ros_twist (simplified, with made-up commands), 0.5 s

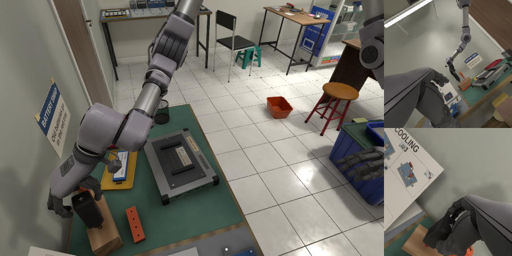R 531 -627 207, 0 0 -100, 45 -89 0, 52, tips 15 14 124, 24 81 125, 5 81 125, -11 40 66, -27 37 59. L 508 104 191, 0 -68 -73, 0 73 -68, 96, tips 15 12 123, 26 -105 124, 5 -106 125, -16 -106 122, -40 -102 103. Base. Camera 827 -394 688, -75 9 -66, 12 99 0

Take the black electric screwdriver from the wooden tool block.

right_twist: {linear: {x: 0.000, y: 0.001, z: -0.002}, angular: {x: 0.00, y: 0.00, z: 0.00}}
right_gripper: {position: 0.041}
right_thumb: {thumb_x: 0.000, thumb_y: -0.002, thumb_z: 0.000}
right_index: {index_x: -0.001, index_y: -0.010, index_z: 0.000}
right_middle: {middle_x: 0.000, middle_y: -0.010, middle_z: 0.000}
right_ring: {ring_x: 0.000, ring_y: 0.002, ring_z: 0.002}
right_little: {little_x: 0.000, little_y: 0.001, little_z: 0.002}
left_twist: {linear: {x: 0.000, y: 0.000, z: 0.000}, angular: {x: 0.00, y: 0.00, z: 0.00}}
left_gripper: {position: 0.096}
left_thumb: {thumb_x: 0.000, thumb_y: 0.000, thumb_z: 0.000}
left_index: {index_x: 0.000, index_y: 0.000, index_z: 0.000}
left_middle: {middle_x: 0.000, middle_y: 0.000, middle_z: 0.000}
left_ring: {ring_x: 0.000, ring_y: 0.000, ring_z: 0.000}
left_little: {little_x: 0.000, little_y: 0.000, little_z: 0.000}
cmd_vel: {linear: {x: 0.000, y: 0.000}, angular: {z: 0.000}}
